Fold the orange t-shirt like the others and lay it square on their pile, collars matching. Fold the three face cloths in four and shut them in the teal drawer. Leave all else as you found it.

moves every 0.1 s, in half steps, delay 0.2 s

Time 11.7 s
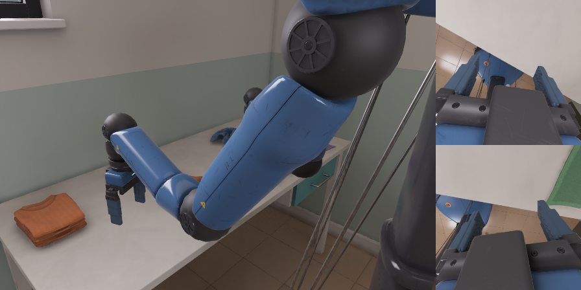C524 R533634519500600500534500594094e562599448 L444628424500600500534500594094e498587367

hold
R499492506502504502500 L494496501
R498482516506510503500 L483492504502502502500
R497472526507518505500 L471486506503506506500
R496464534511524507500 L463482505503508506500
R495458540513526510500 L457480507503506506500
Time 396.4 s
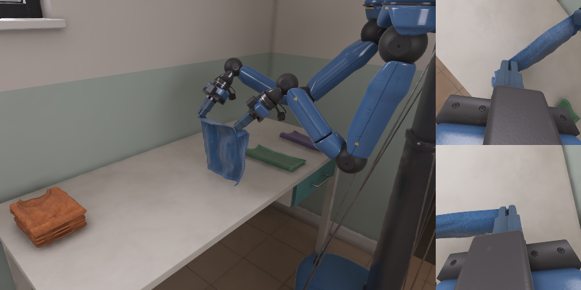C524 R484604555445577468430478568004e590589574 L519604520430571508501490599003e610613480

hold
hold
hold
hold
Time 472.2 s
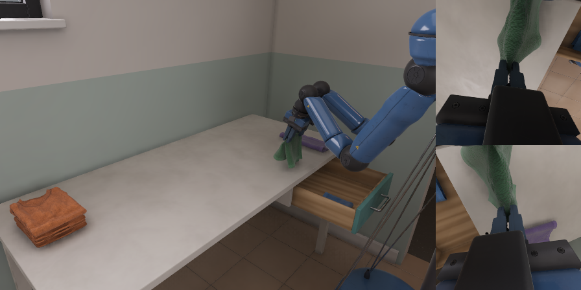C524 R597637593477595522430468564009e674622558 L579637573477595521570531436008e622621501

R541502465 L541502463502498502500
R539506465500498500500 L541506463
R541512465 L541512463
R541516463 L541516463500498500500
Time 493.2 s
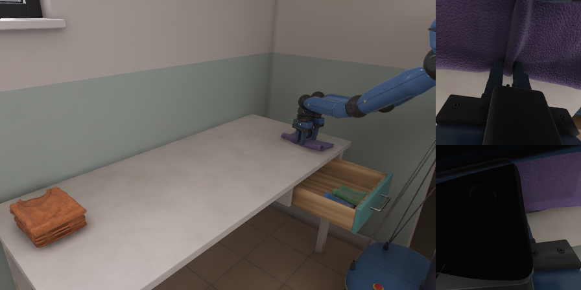C524 R635672665500600500435500576021e704606626 L614672648500600501565501424021e651598579

R502506500498500500495 L500508498498500500495
hold
R500508502500500498496 L500508498500500500495
hold
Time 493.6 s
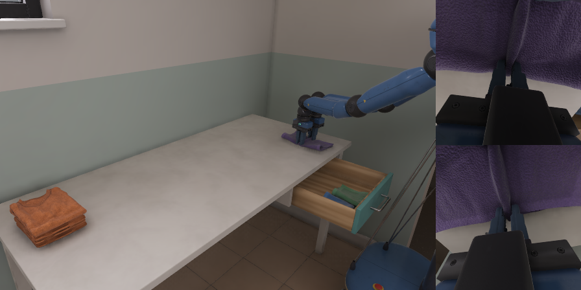C524 R635672665499600500435500576013e704606626 L614672648500600500565500424014e651597579

R500508502500500500495 L500510498498500500494
R500506502 L500510500498500500494
L500510500500500500495
L500510500500500498495
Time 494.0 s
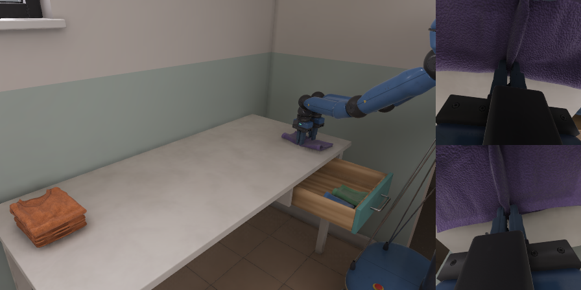C524 R635672665500600500435500576009e704606626 L614672648500600500565501424010e651597579

L500508498498500498495
R500508502
hold
hold
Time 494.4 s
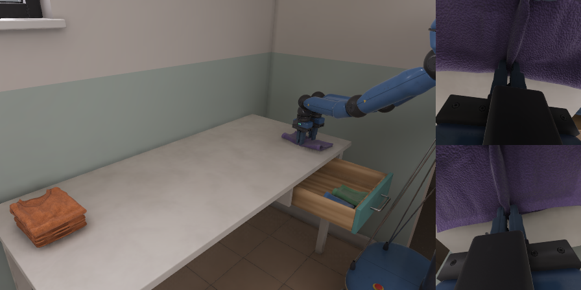C524 R635672665500600500435500576009e704606626 L614672648500600500565500424009e651597579

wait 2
R500492502502500500500 L500494500500500500500
R500478502504500500500 L500478500502500502500
R500460502504500502500 L500462498503500504500
R500446500506498503500 L500448498505500505500
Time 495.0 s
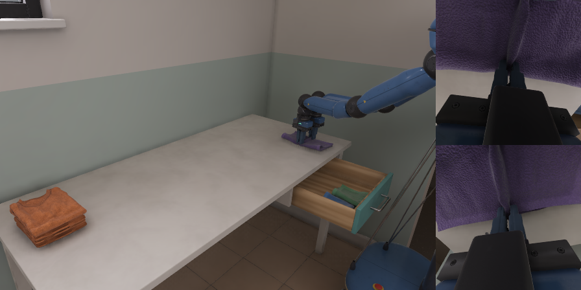C524 R635670665499600501435499576009e704606626 L614670648500600501565501424008e651598579

R500442498506498503500 L502442498505500505500
R502444498505500505500 L502442496505500505500
R502444496507500507500 L503444494507498507500
R505442493509498507500 L505442493509498509500
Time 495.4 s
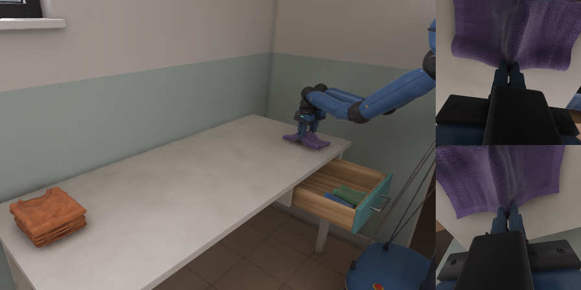C524 R635659665497600505435494576009e706608624 L614659648496600505565506424008e654603575

R507440489511498509500 L510442487509498509500
R512442483511498509500 L514442482511498509500
R515452478511496509500 L517452478511498511500
R517464474511496509500 L517464474511498511500
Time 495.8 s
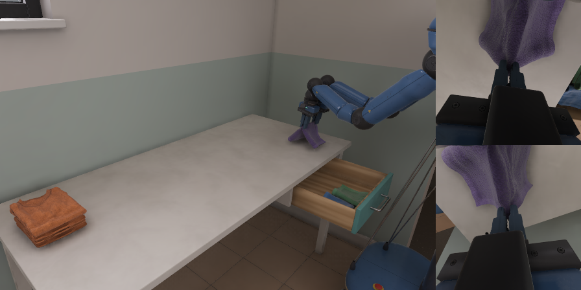C524 R636646664490599512435484574009e709611621 L616646645490599512565516426008e657608571

R520476472509498507500 L520476470507496507500
R520488470505496505500 L524486467505496505500
R525494465503496504500 L527492461505496505500
R529494459505496505500 L530494455505496505500
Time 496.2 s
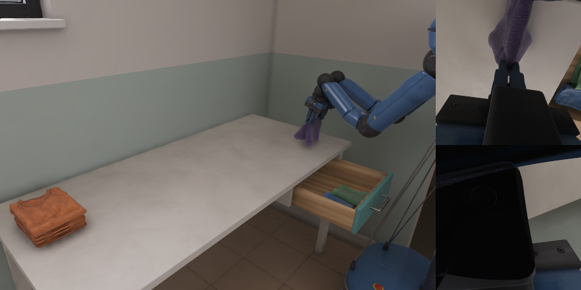C524 R640638657483597519434474571009e714616616 L620638639483597518566525429008e661614564

R532494456505496505500 L534494454503496504500
R532494454503496504500 L536496452503496506500
R532496454503496504500 L534498452505496507500
R532498456506496503500 L534498452503496504500
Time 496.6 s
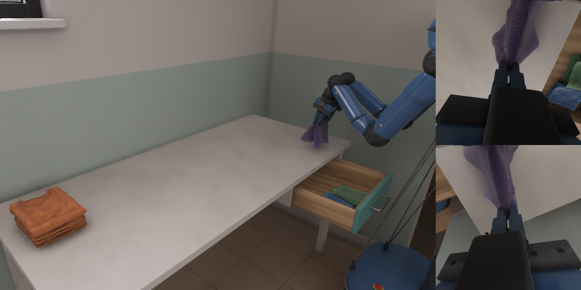C524 R646637648479595522433469568009e721622610 L627637629479595522567530432008e667621555

R531500458504496502500 L534500454502496502500
R530504457 L532504456
R529508459500498500500 L532508456502498502500
R531510460502496500500 L531512458502496502500
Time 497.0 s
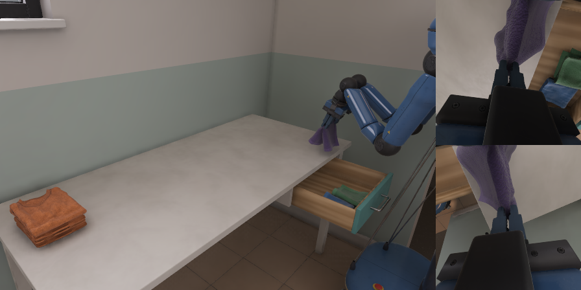C524 R653637638475594524432466565009e729626604 L634637619475594523568534435007e673626545

R531514460 L533514458
R531518460500496500500 L533518458500496500500
R531522460 L531522458
R529524461500498500500 L531522460500498500500
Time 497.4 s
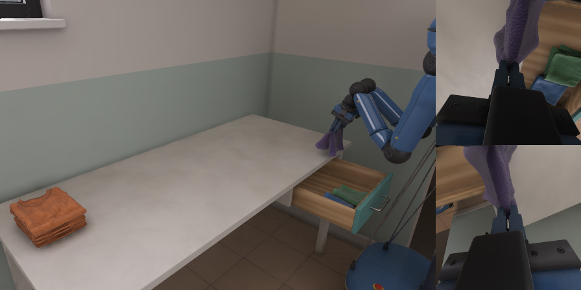C524 R660640629475594524431465563009e738629600 L642640609474594524569535436007e678630534

R524518471500498502500 L524518469502498502500
R517512480500498500500 L517512480502498502500
R507506491500498500500 L507506489500498500500
hold
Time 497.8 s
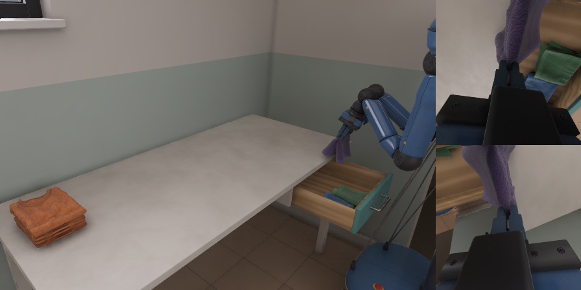C524 R665644621474593524430464562009e747631596 L648644601473593524570536438007e683631523

hold
R500500500
hold
hold
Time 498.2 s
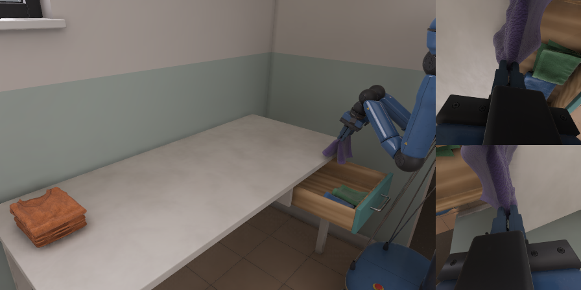C524 R666644621473593524430464561009e749631596 L648645600474594523570535438007e683631521

R502500500
R502500500
hold
hold
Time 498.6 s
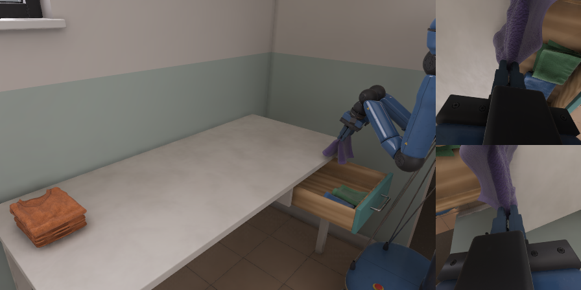C524 R666645620473593524430464561009e749631596 L648645600473594523570535438007e683631521

hold
hold
hold
hold
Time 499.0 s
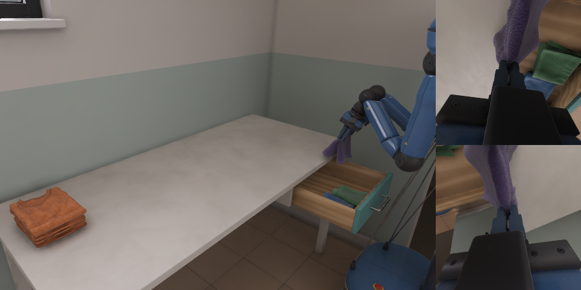C524 R666645620473593524430464561009e749631596 L648645600473594523570535438007e683631521

hold
hold
hold
hold
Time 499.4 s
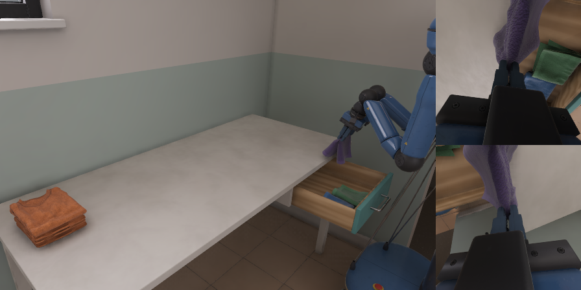C524 R666645620473593524430464561009e749631596 L648645600473594523570535438007e683631521

hold
hold
hold
hold
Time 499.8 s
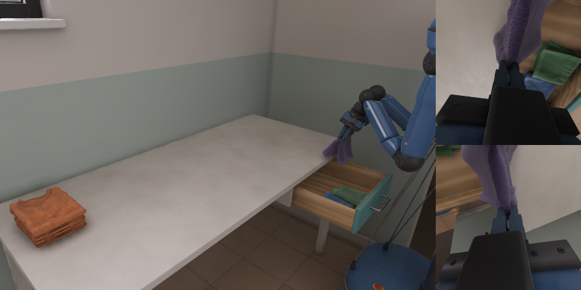C524 R666645620473593524430464561009e749631596 L648645600473594523570535438007e683631521

hold
hold
hold
hold
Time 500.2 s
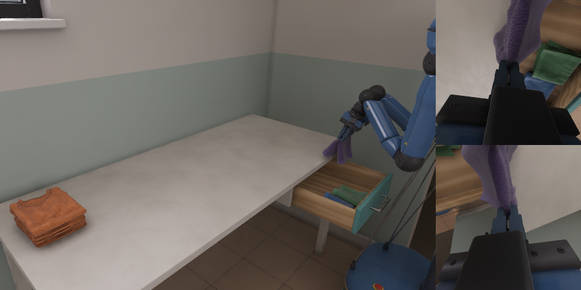C524 R666645620473593524430464561009e749631596 L648645600473594523570535438007e683631521

R510500487 L510500487
R519500474 L517502476
R522502472500502500500 L519502474502500502500
R517506476 L517506478
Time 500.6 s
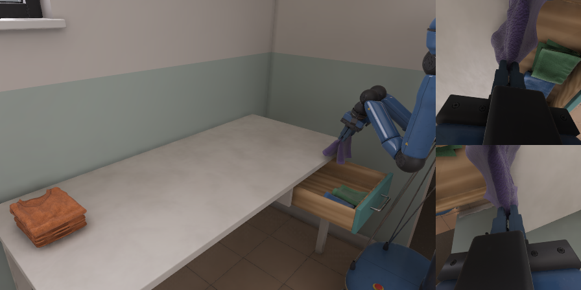C524 R667645619474593524430464562009e750631596 L649645598473594523570535438007e684632520

R508520487502500500500 L508520487
R500534498502500502500 L498534498502500502500
R495546505 L493546505
R493552507 L493552507502500502500
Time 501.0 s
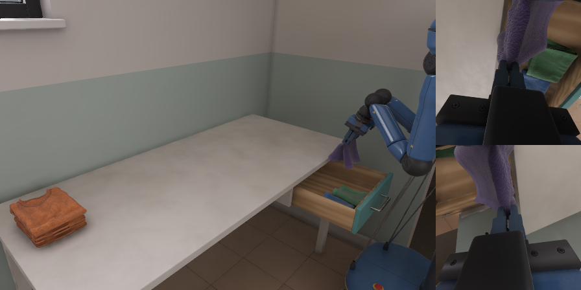C524 R670648614473593525430464562009e755631595 L652648594473593524570537438007e686632513

R491548507502502502500 L491548509502502502500
R491544509504502502500 L489544511504502502500
R488542513504500502500 L487542510504500502500
R486542514501500504500 L484540512503500504500
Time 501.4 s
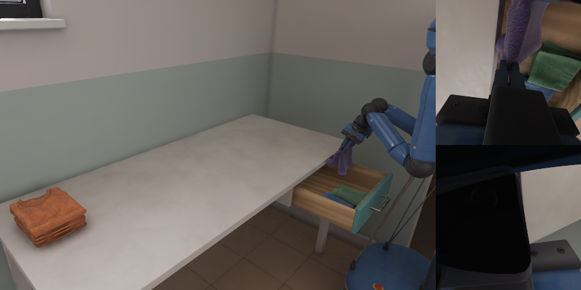C524 R668659616472593526431462562008e759632594 L650659596472592525569538438007e687631509

R486542514501500504500 L486540514
R488542513 L486542512502500502500
R489542511 L488542513
R493540509 L493542509
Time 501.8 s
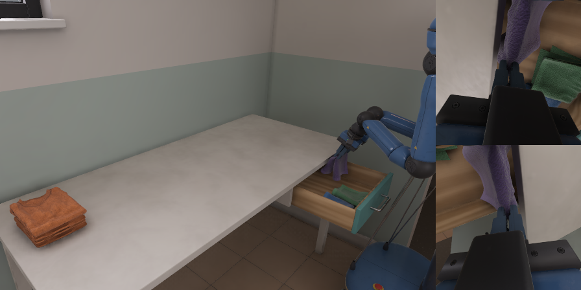C524 R665669619470592527432460562008e760632594 L647669599470592527568540439007e687631508

R506532497498500498500 L507534495500500500500
R523524481497500496500 L521524480497500496500
R534516472495500493500 L532516472495500493500
R538510468495500493500 L536510468495500493500
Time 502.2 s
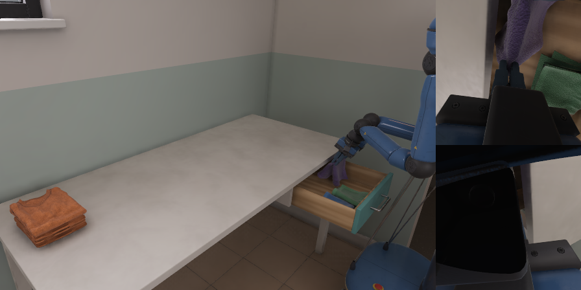C524 R665677619472592526432461562008e760632594 L647677600471592526568540438007e687631508

R536508466493500493500 L536506466493500493500
R536508466493500491500 L536506466493498491500
R536508468493500491500 L536508468491500491500
R536510468491498489500 L536512468491500491500
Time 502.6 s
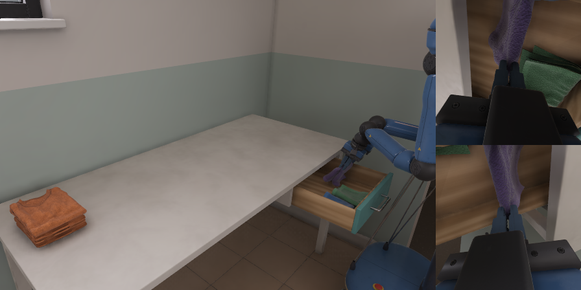C524 R673679612476595522430468564008e766631594 L655679592476594522570533437007e688631503

R536512468489500489500 L536514468491500489500
R536514468489500489500 L536514468489500489500
R536518470489500489500 L534518470490500487500
R532520472489500489500 L532522472490500487500
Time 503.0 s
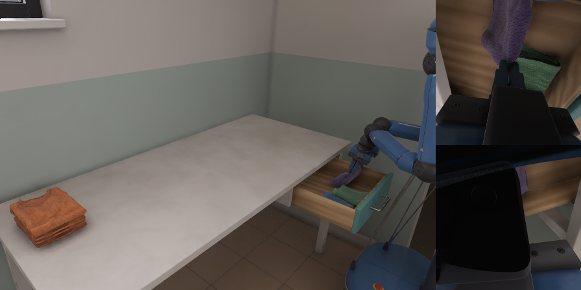C524 R681682605484597515428478566009e770631594 L663682585483597516572523435007e689630498

R525518479491500489500 L525518477491500489500
R518514486493500491500 L518512484493500493500
L509508493
R502502498
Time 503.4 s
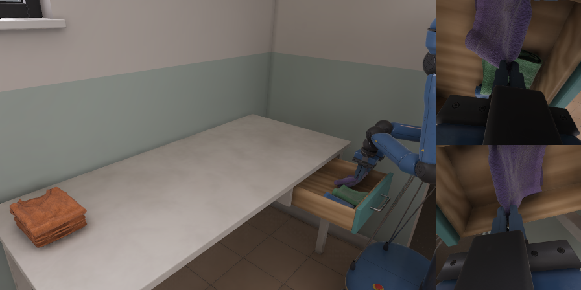C524 R687686599492599508427488567009e772631594 L669686580491599509574513434007e689629496

L500500500498500498500
hold
hold
hold
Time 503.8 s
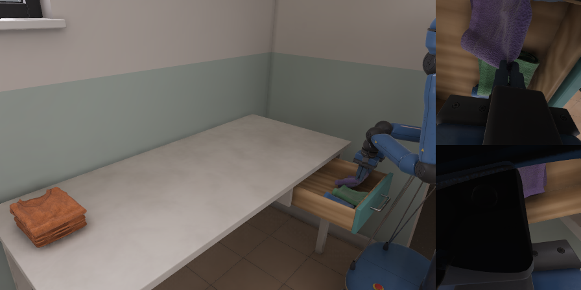C524 R688687599493599507426490567009e772631594 L670687579492599507574511433007e688629496

hold
R504504497498500498500 L504504497496500498500
R509510493495500495500 L509510491495500493500
R513518490491500491500 L514516488491500491500
R516522488489500489500 L516520486489500489500
R514524488491500491500 L516522486489500489500
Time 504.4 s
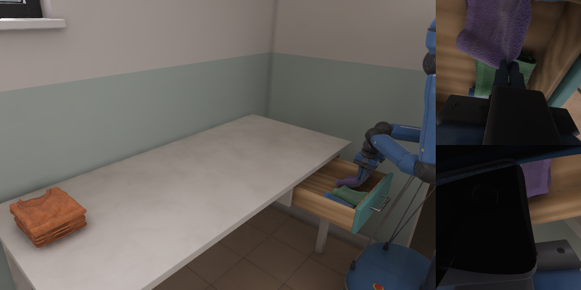C524 R689688598495600505426493567009e772631594 L671689578495600505574507433007e688629496

R511524489491500491500 L514524488491500489500
R511526489491500491500 L511526489493500491500
R511526491495500493500 L509526491493500493500
R509520493497500496500 L507520493495500493500
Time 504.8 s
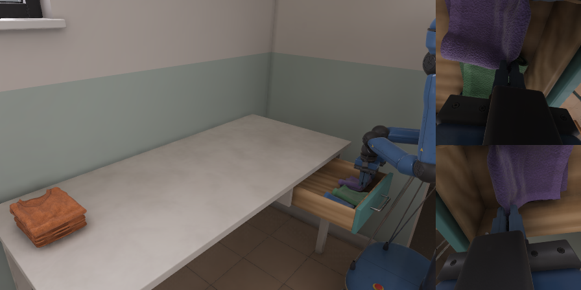C524 R692694595503600497426504567009e771631594 L674694575503600498574496433007e689630498

R504514497497500496500 L504514497497500496500
L502508498
hold
hold
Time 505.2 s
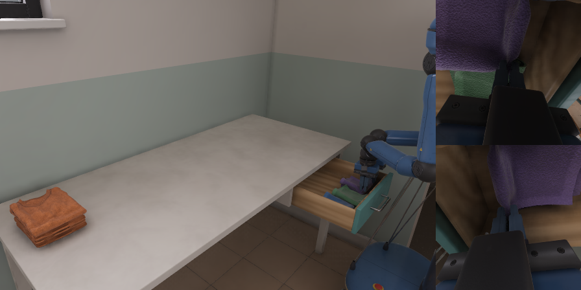C524 R694698594506600494426508567009e770631594 L675698574506600494574492433007e688630499

hold
R502500500
hold
R500500500
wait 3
R500500498500500500507 L500500498498502498509
R500500498500500500513 L500500498498502498515
R502500498 L502500498
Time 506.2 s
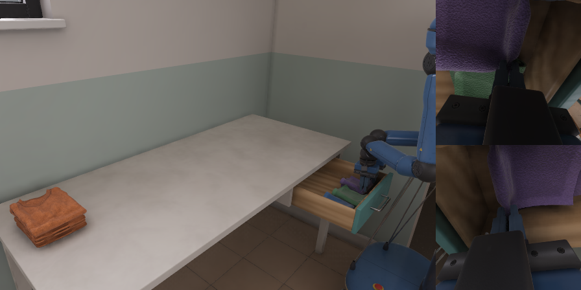C524 R694698594506600494426508567009e769631594 L675698574506600494574492433007e688630499

R502500498500500500519 L502500498500500498521
R502498498 L502500498
L502498498500500500500
R502496500 L502496498
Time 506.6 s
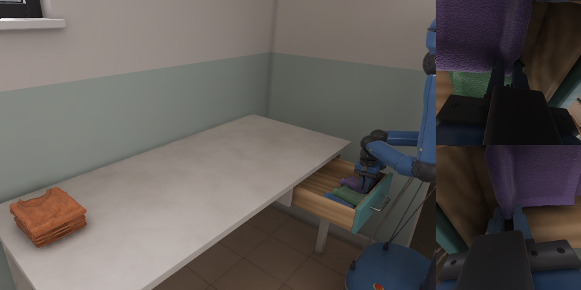C524 R694698593506600494426508567027e770631594 L676698573507600494573491433024e689630499

R502492498500500500504 L502492498500500500504
R500482498 L500482498
R498470498500500500506 L498470500500500500506
R494456499503500504500 L492456499503500504500
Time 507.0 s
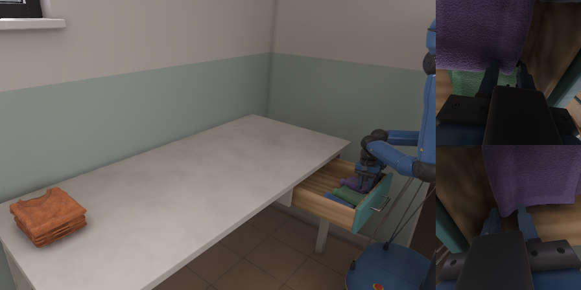C524 R694697593506600494426508567032e770631594 L676697573507600494573491433032e689630499

R488444500507500509504 L486444498507500509504
R476434497511500511500 L476436497511500511500
R467430492511500511500 L467430494512500514500
R459430487512500514500 L459430487512500516500
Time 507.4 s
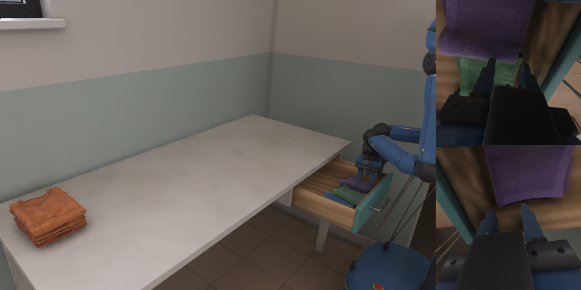C524 R693688593503600497426504567042e771631594 L674688573504600497574495432042e689629496

R458434483514500516500 L458436483512500516500
R462450483511500511500 L464452483511500511500
R471468486507500507500 L471468486507500509500
R485486492503500504500 L485484492
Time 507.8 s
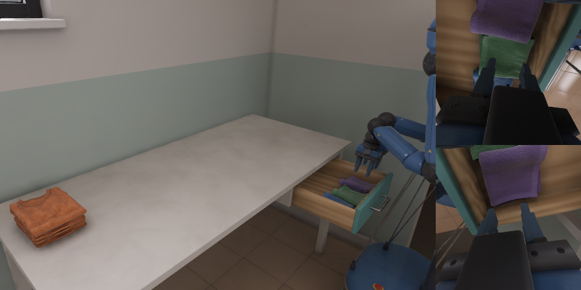C524 R684672590492599507427489567042e767631595 L666673570493600507573510433042e692628491

R496496498 L494496499
hold
hold
hold
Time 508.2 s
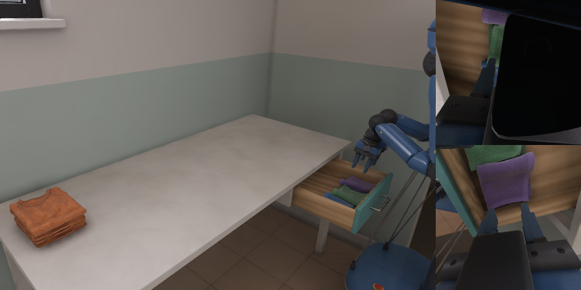C524 R681668588488599511427484567042e763631595 L662668569489599510573515433042e695627489

hold
R503498504500500500503 L506500485500500500460
R507494511502498502505 L510500469500498500460
R510490517 L514502453500498500460
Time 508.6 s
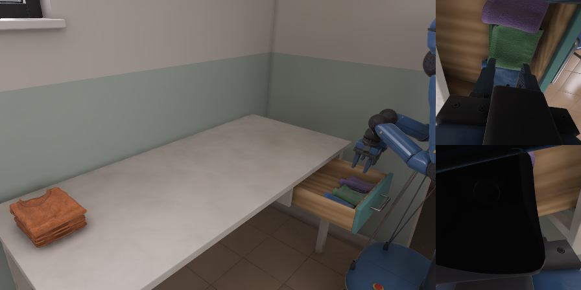C524 R681668589488599510427484567042e763631595 L662668568489599510573515433042e694627489

R513488522502498502509 L518506440500498500500
R513486526504498502500 L520508436500498500500
R514486530504498502504 L520510438500498500470
R516484534504500502500 L520512436
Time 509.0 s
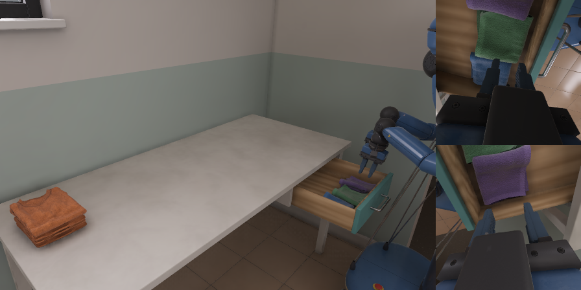C524 R683666593486598511426482565051e767631595 L665669557489599510574515434022e699622479

R515482538503500504504 L521514432
R517480540503500504500 L520516436
R519480545505500505507 L521522444
R520480549505500505500 L519532460
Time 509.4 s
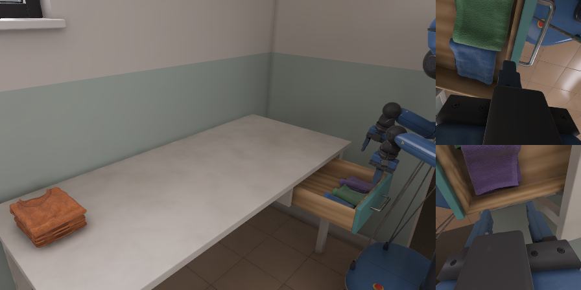C524 R687662601484598514426479564059e771631595 L670672542489599510574515435000e707612465

R522478551505500507509 L517540476
R525478556507500507500 L512548487502500502500
R525480556507500507505 L504552497
R523486543505502505500 L500542500502500502500
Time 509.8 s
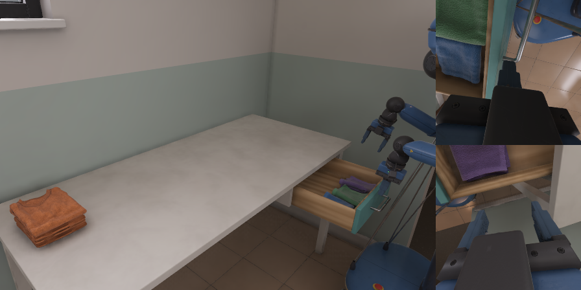C524 R692657612479596517427473563075e777630593 L674680534489599510574515435000e710605457

R517490528505502505500 L498528502502500502500
R508496515 L498514502
hold
hold
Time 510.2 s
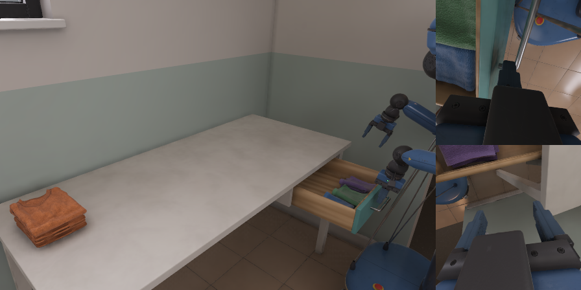C524 R696655620475595521429468563080e782628588 L673688534487598512574517435000e705605455

hold
hold
L491500507502498502500
L482500516
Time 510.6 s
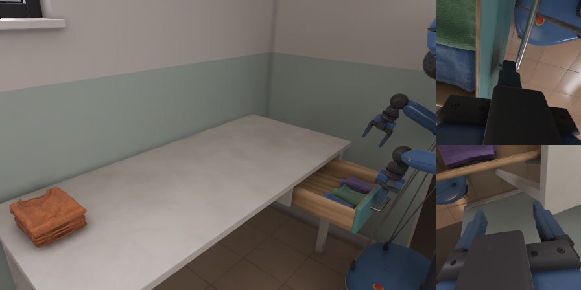C524 R696655620475595522429467563080e782628588 L673689535487598512574517435000e705606456

L473500525503500504500
L466500530505500507500
L457500535507500509500
L453500538509500511500
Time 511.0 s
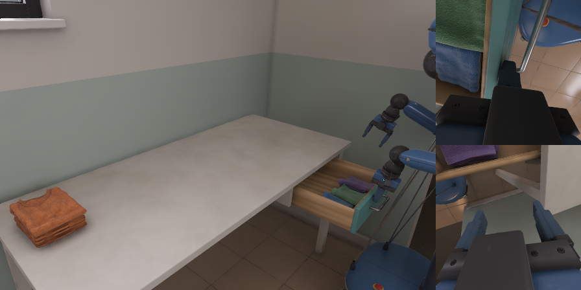C524 R696655620475594522429467562080e782628588 L670689538485598513574520435000e710608460

R498500502 L453500538509500511500
L455500539509498509500
L455500537507498509500
L453500536507500511500
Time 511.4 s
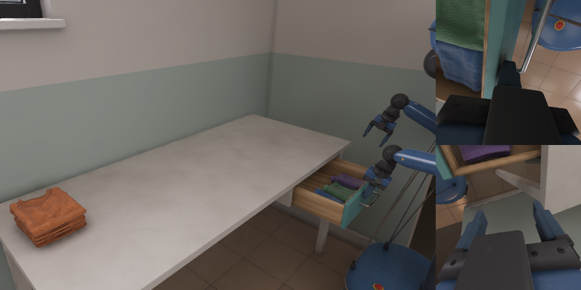C524 R696654620475594522429467562080e782628588 L662689545480596518572527436000e715612468

L453500536509500511500
L453500536509498511500
L453500536509498511500
L453500534509498511500
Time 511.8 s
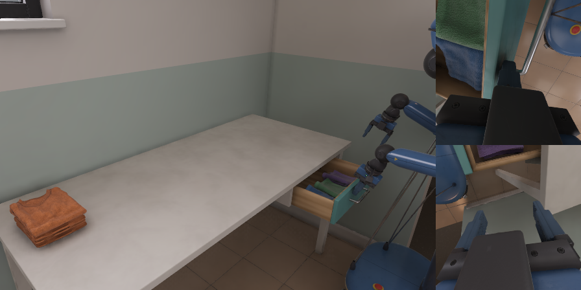C524 R696654620475594522429467563080e782628588 L653689552474594523570535438000e715616475

L453500534509498511500
L453498534509500511500
L453498534509500511500
L451498534508498513500
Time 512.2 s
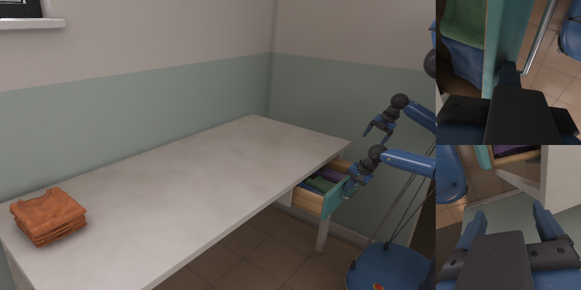C524 R696654620475594522429467563080e782628588 L645689560468590529568543440000e713620481

L451498534506498513500
L451498534507498511500
L451498534509498509500
L451498534509498511500
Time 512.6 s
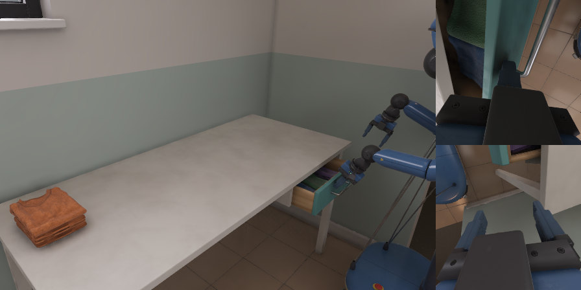C524 R696654620475594522429467563080e782628588 L637689567463587533564550442000e710623486

L452496532507496511500
L454496533507496511500
L460496527507498509500
L469496518505498507500
